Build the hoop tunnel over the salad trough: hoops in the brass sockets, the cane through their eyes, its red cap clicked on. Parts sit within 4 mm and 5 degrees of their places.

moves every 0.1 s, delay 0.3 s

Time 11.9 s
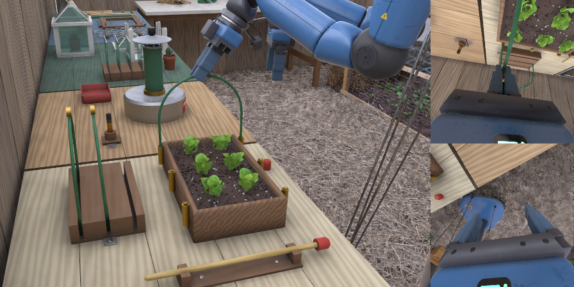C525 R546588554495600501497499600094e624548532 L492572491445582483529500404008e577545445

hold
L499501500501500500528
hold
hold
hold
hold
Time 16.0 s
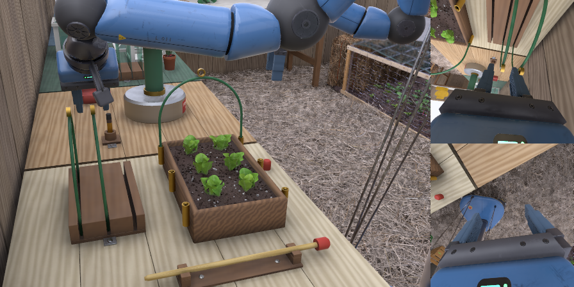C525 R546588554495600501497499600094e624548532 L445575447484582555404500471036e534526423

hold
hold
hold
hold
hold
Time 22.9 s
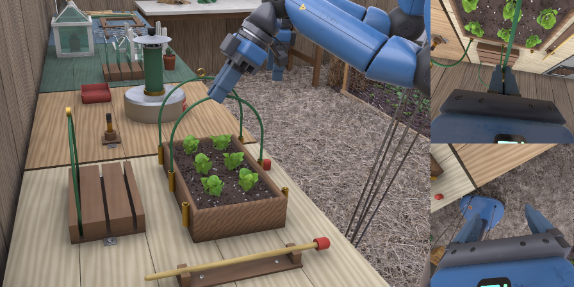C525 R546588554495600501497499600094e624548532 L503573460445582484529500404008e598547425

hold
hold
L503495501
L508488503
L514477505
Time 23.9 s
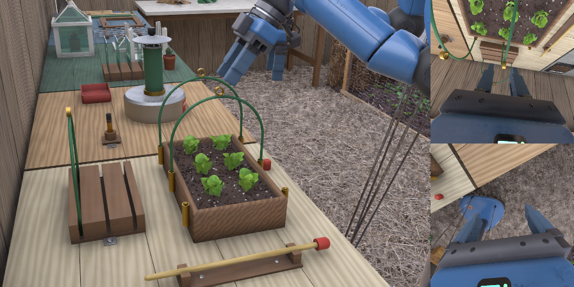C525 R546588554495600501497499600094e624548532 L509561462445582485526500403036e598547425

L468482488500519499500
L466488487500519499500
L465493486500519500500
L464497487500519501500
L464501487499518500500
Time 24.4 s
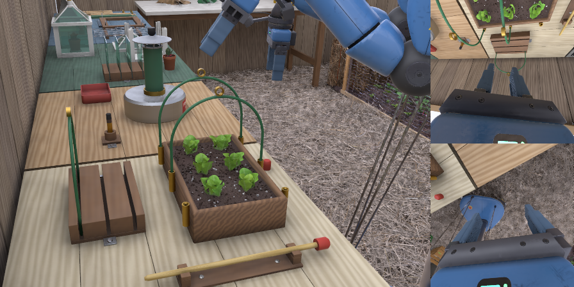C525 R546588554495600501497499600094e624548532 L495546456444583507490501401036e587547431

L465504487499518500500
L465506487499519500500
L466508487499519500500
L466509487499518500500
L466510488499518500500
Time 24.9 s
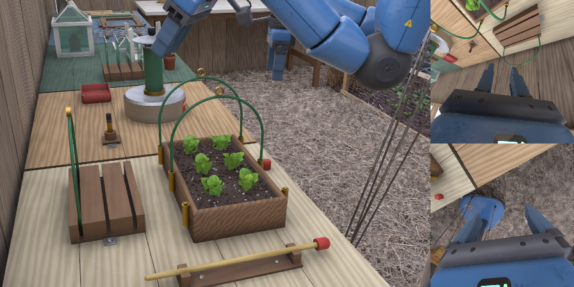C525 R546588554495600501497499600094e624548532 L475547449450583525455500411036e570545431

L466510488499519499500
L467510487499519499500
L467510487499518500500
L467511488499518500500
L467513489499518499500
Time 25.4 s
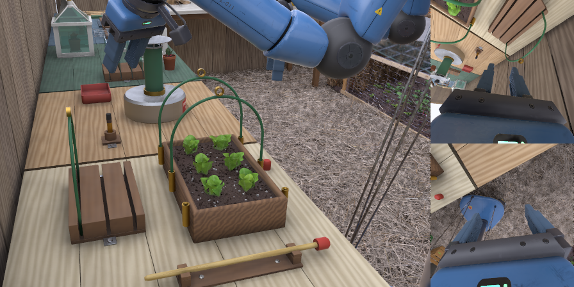C525 R546588554495600501497499600094e624548532 L458552443462584539429500430036e554539427

L468515490498518499500
L472521497498517500500
L478530506499514500500
L484534513499510499500
L490532517499505500500
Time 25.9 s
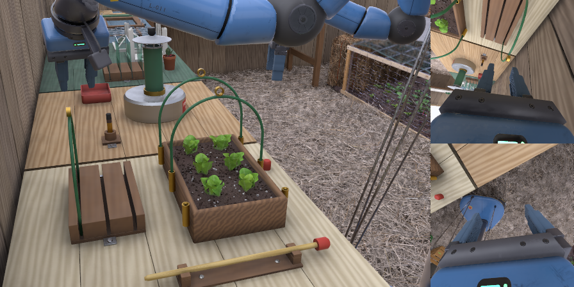C525 R546588554495600501497499600094e624548532 L438562437480585548408500462036e529521420

L495527516
L498521513
L498513508
L499506503
hold
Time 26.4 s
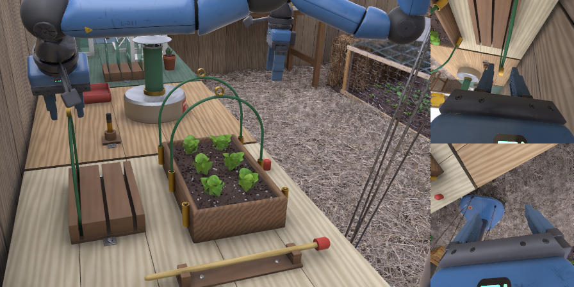C525 R546588554495600501497499600094e624548532 L433576444485585550404500471036e521513422

hold
hold
L501500500500500500464
hold
hold
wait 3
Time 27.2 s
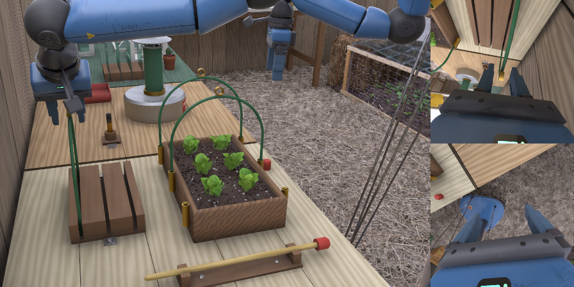C525 R546588554495600501497499600094e624548532 L433579446485586549404500470036e520511423

hold
hold
L500496500
L500487500
L502475500
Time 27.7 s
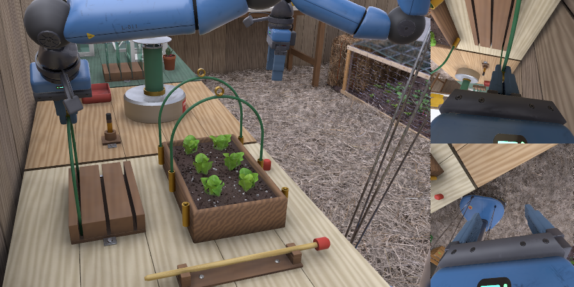C525 R546588554495600501497499600094e624548532 L433579446485586549404500470008e520511423

L506463500500498500500
L513460500500494500500
L522470500500488499500
L528479500500484499500
L530483500501483500500
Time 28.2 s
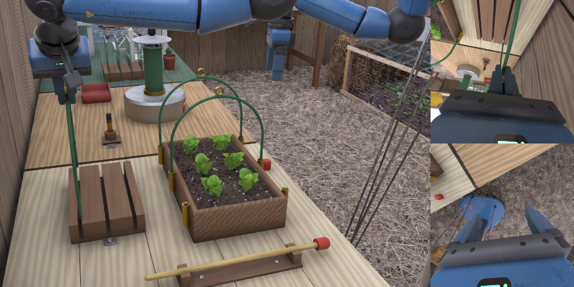C525 R546588554495600501497499600094e624548532 L435565445482586548406500466008e525518424

L531484499501482500500
L530484499500481500500
L530484499500481500500
L530484499500482499500
L531485498501482500500
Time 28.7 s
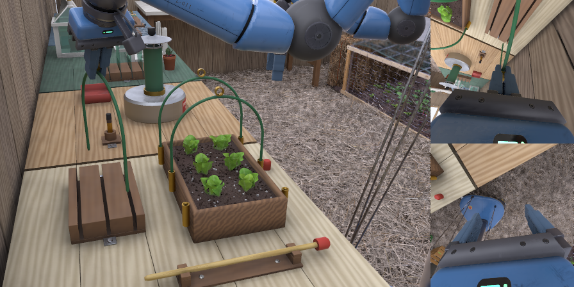C525 R546588554495600501497499600094e624548532 L450555445469586541420500440008e541532425

L531486498501482500500
L532488497500481500500
L533490495500481500500
L534493495500482499500
L534497494500482499500
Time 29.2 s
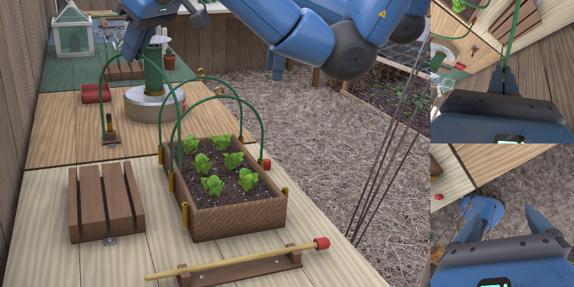C525 R546588554495600501497499600094e624548532 L467547444456585528445500416008e557541428

L534501492500482500500
L533505491500482500500
L532508490500481500500
L531513489500481500500
L530517488500482500500
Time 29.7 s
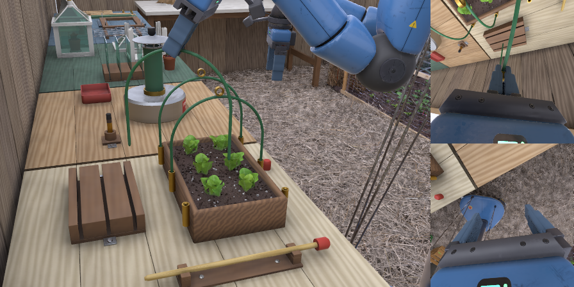C525 R546588554495600501497499600094e624548532 L485545440449585512478500403008e574546430

L529519488500482500500
L528519488500483500500
L526518489500484499500
L524517490500487499500
L519513493500493500500
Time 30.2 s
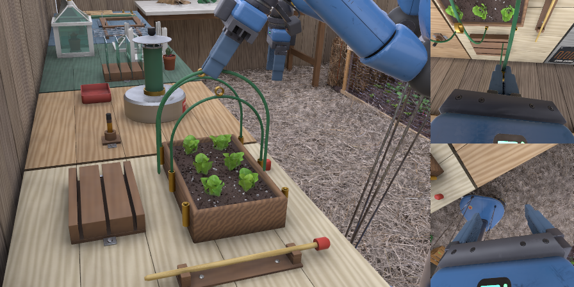C525 R546588554495600501497499600094e624548532 L503555433449585492516500401008e601547428

L512508495500497500500
L505504498
hold
L500500500
hold
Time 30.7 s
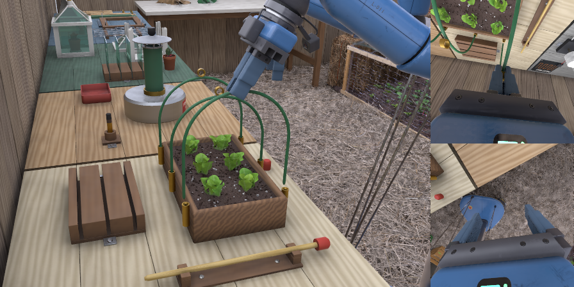C525 R546588554495600501497499600094e624548532 L512561429451586485529500404008e612545426

L500500500
L500502500
L500506500
L500510500500500499500
L501514500
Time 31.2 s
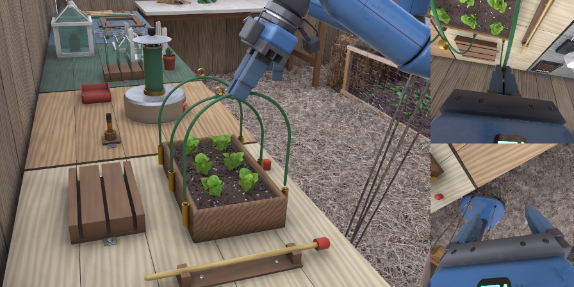C525 R546588554495600501497499600094e624548532 L512561429451586485529500404008e612545426

L501519500
L500521500
L500518500
L501512500
L501506500
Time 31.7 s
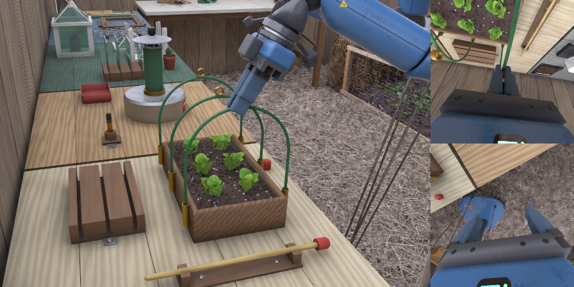C525 R546588554495600501497499600094e624548532 L512569429452586485529500404008e615545425

hold
hold
L500500500500500500534
hold
hold
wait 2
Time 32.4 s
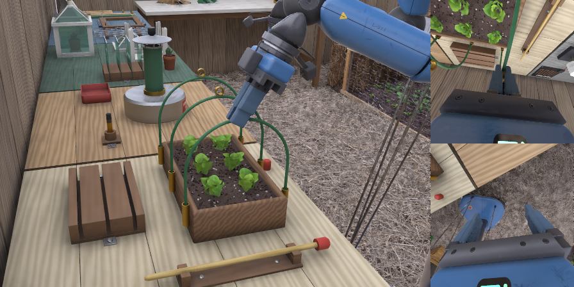C525 R546588554495600501497499600094e624548532 L512573429451586485529500404008e617544425

hold
hold
hold
L501498500
L505492501
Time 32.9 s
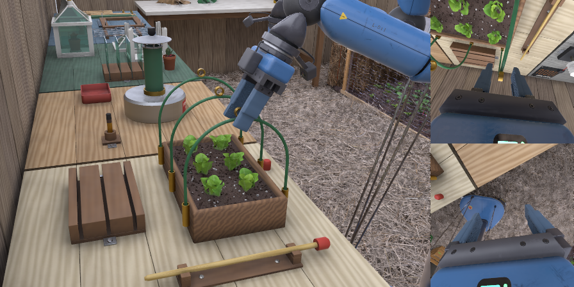C525 R546588554495600501497499600094e624548532 L512574429451586485529500404042e617544425

L509484503
L514475505
L514472507
L509480508
L504488506
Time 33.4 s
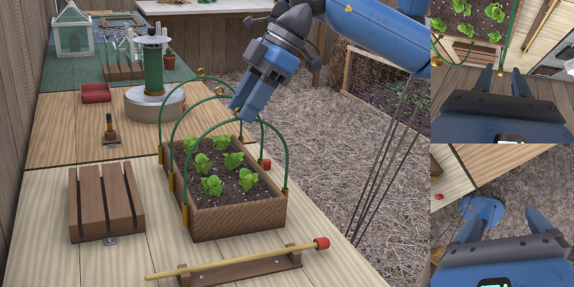C525 R546588554495600501497499600094e624548532 L515568430451586485529500404042e618544424

L502491499
L502492495
L502495496
L501498499
hold
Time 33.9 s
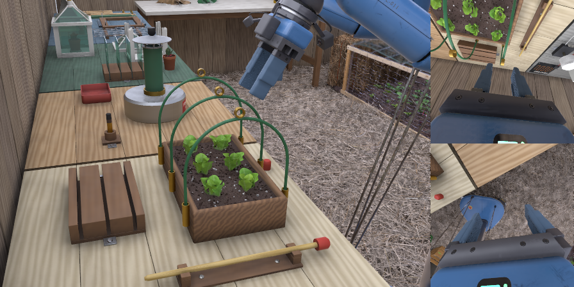C525 R546588554495600501497499600094e624548532 L519559431451586485529500404042e617544423

hold
hold
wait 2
L499500499
hold
L500500500
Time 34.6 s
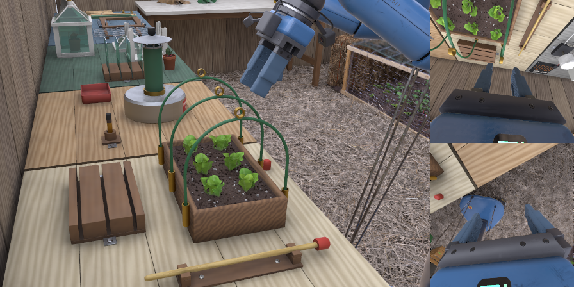C525 R546588554495600501497499600094e624548532 L519559431451586485529500404042e617544423

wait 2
B497499506
B492498519
B486496536
B480494551
B476492561
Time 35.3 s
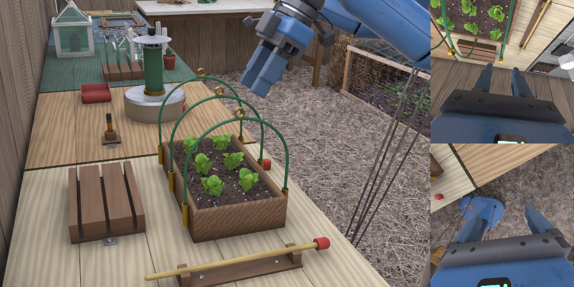C525 R546588553495600501495499600094e624548532 L520559430452586484530500405042e620544423

B474491565
B475491565
B477492559
B481493550
B486495536
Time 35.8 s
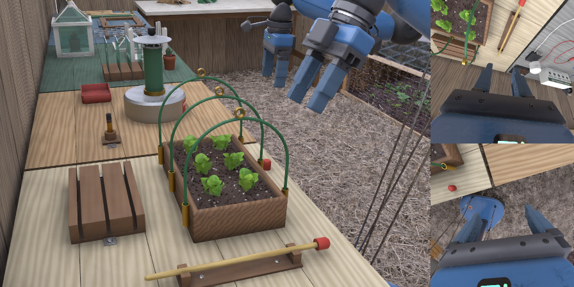C525 R544587535495600500474499597094e624548531 L545559408456586475550500413042e645544423

B493498520
hold
hold
hold
hold
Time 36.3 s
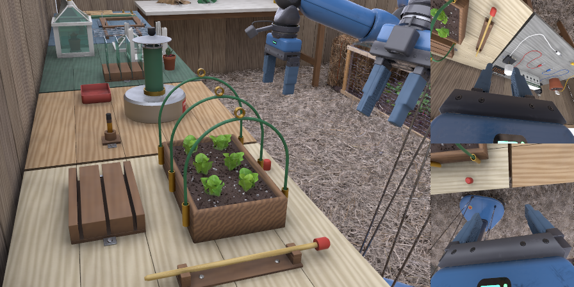C525 R545587523495600499461499592094e625548530 L564558398460586469561500421042e658544426

hold
hold
R501503496500497499460
R500506492501492498460
R499507491502488497460
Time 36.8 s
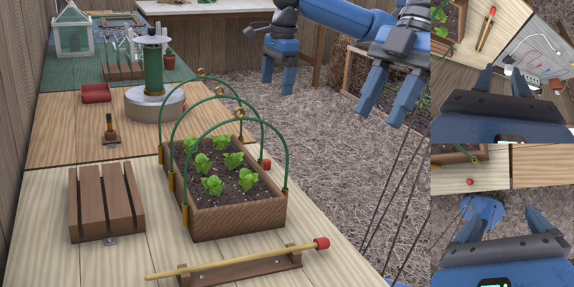C525 R544588523495600499461499592094e625548530 L563559398460586469561500421042e657544426

R499507492502485497500
R501507492502483496500
R502506493503482496460
R501506493503482496473
R500505493503482497500
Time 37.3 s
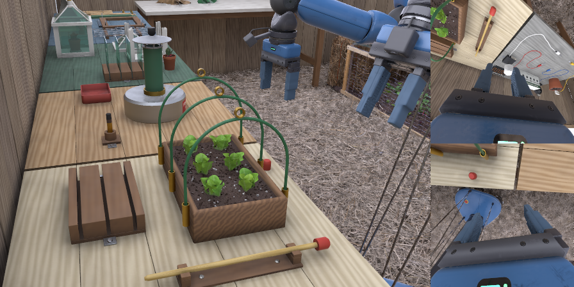C525 R544591519500600501443499582076e622547529 L563559398460586469561500421042e657544426

R500506493504482497500
R500506493504483497500
R500506493504483497500
R500506494504482498500
R500506494504482498500
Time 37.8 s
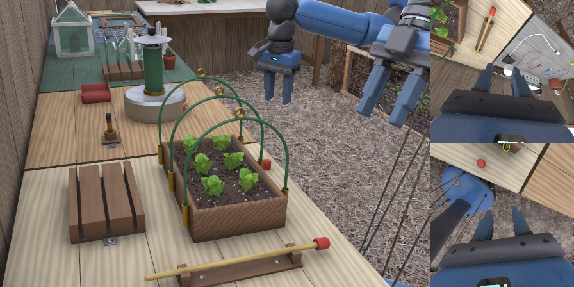C525 R544594516505600508420499561042e619547528 L563559398460586469561500421042e657544426

R500506493504482498500
R499506493504482499500
R499506494505483499500
R499505494505483499500
R499506493505482499500
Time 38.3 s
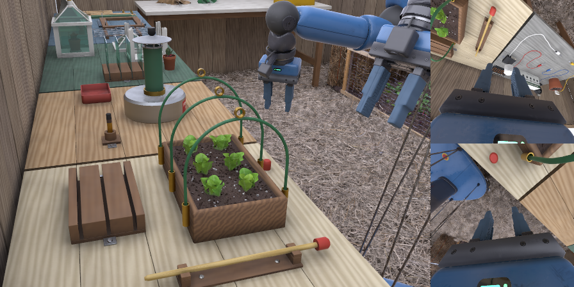C525 R544598511504598518404499527042e617547527 L563559398460586469561500421042e657544426

R499506493505482500500
R498506493504482501500
R498506493504483501500
R499506493505483501500
R499506493505482501500
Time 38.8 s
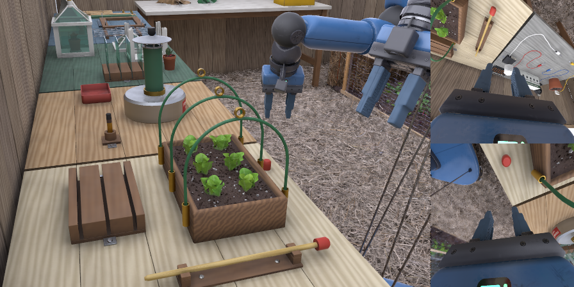C525 R544601508499596528400500497042e617547526 L563559398460586469561500421042e657544426

R498506493504482501500
R498505492504482502500
R498505492504482502500
R497506492504483502500
R497506492504483503500
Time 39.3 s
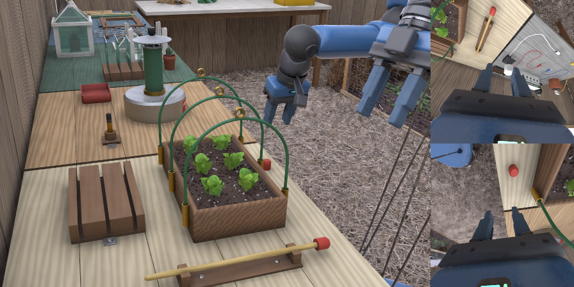C525 R542605504487593533407500463042e619547526 L563559398460586469561500421042e657544426

R498506492504482503500
R498505492503482503500
R497505491503482504500
R498506491503482504500
R498506491503483504500
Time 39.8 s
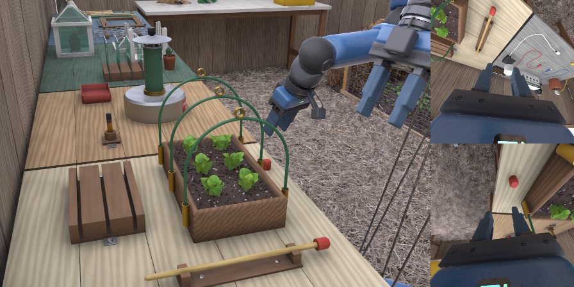C525 R541608499469589533427500432042e623547528 L563559398460586469561500421042e657544426

R498505490502483504500
R498505491502483504500
R498506490502484504500
R498506490501488503500
R499506492500492502500
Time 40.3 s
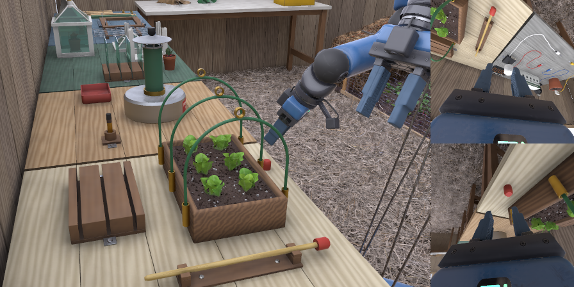C525 R540611494453585525454500411042e627547531 L563559398460586469561500421042e657544426

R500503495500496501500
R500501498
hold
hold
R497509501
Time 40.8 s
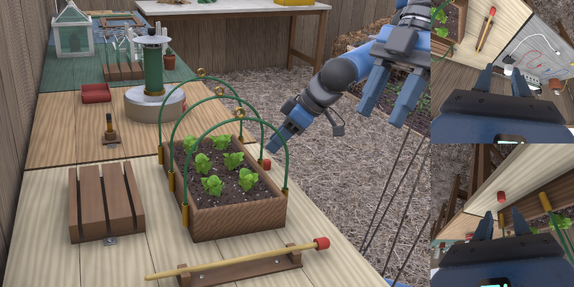C525 R539614490446582518469500405042e628547532 L563559398460586469561500421042e657544426

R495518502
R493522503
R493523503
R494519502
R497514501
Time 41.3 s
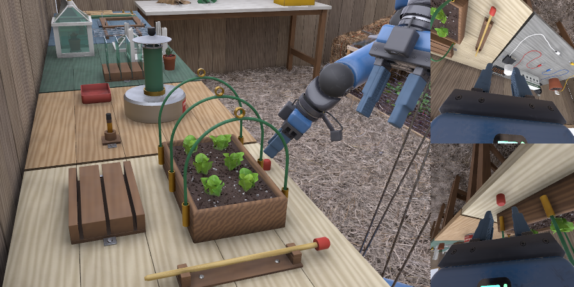C525 R537619491446582518469500405042e626548530 L563559398460586469561500421042e657544426

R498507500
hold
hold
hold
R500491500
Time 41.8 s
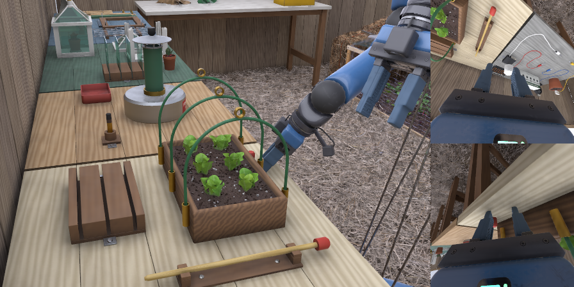C525 R535627491446582518469500405042e623547528 L563559398460586469561500421042e657544426

R500481500500499500500
R500474502500496501500
R499470504500492501500
R497475510500487501500
R494482517501484501500
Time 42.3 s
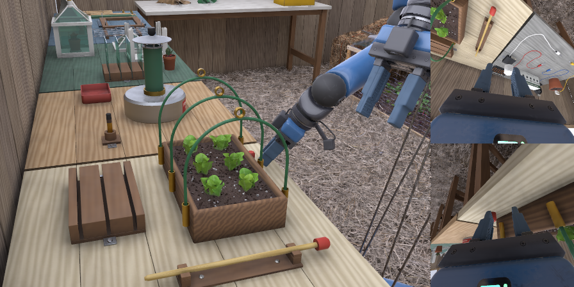C525 R535621491445582517470500404042e625548529 L563559398460586469561500421042e657544426

R491492521501484500500
R489502521500484500500
R488514515500485500500
R489523508500486500500
R490526502500491500500
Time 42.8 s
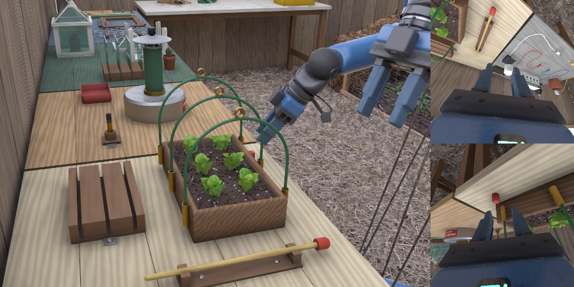C525 R532612499442582502496500400042e634547535 L563559398460586469561500421042e657544426

R492525500
R494520499
R496513499
R499506500
R500502500
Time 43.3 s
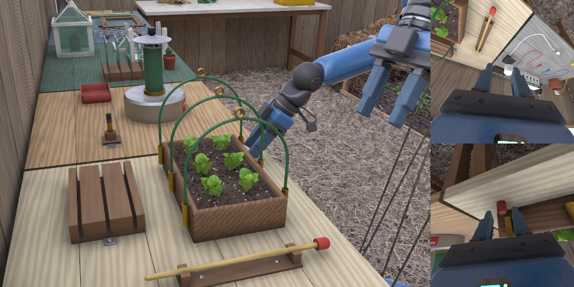C525 R526624502443582492513500401042e631547532 L563559398460586469561500421042e657544426

R500500500
hold
hold
hold
hold
R499500500
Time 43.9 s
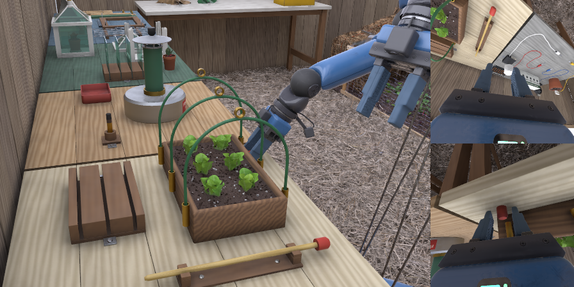C525 R526627502443582493512500401042e628547531 L563559398460586469561500421042e657544426

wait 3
R501500500500500500460
R501500500500500500460
R500499500500500500460
hold
R500500500500500500472
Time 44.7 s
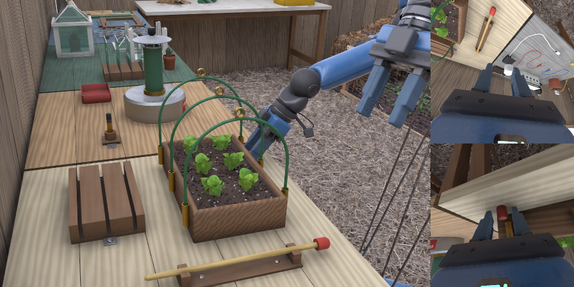C525 R525627502443582493512500401042e628547531 L563559398460586469561500421042e657544426

hold
R500494500
R500484500
R502471501500501499500
R506460505499502498500
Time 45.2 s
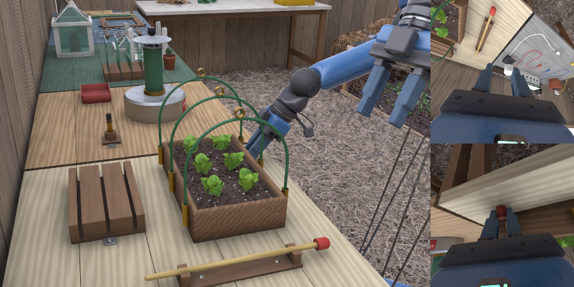C525 R525626502443582493512500401021e629547531 L563559398460586469561500421042e657544426

R509458508497505496500
R510463508494509492500
R510468507492511490500
R510471506490511489500
R508472506489511489500
